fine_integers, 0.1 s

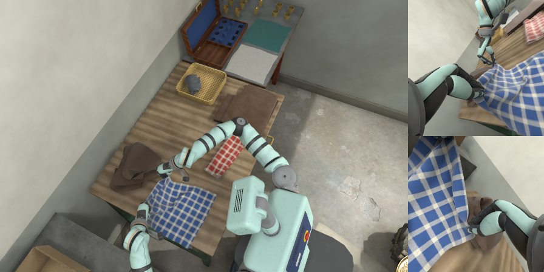R 649 -43 897, 14 7 -99, 88 46 15, 0, tips 13 31 105, 18 41 105, 3 40 106. L 610 133 961, 18 -26 -95, -51 80 -32, 0, tips 12 -34 105, 18 -38 104, 4 -39 105. Base. Camera 196 309 2148, 26 -43 -86, -89 -45 -5
64905,-4338,89689,15856,26140,2062,0,1283,3123,10544,1793,4130,10525,319,4015,10585,61018,13281,96125,-8502,28883,-4691,0,1177,-3389,10481,1783,-3801,10406,377,-3870,10537,0,0,0

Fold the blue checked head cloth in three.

64132,-5865,92538,15967,25813,2499,0,1728,6747,8548,1475,1942,9288,430,2737,9798,60970,13167,97765,-8630,28824,-4817,0,1702,-6791,8488,1366,-1776,9138,493,-2706,9839,-1,22,1
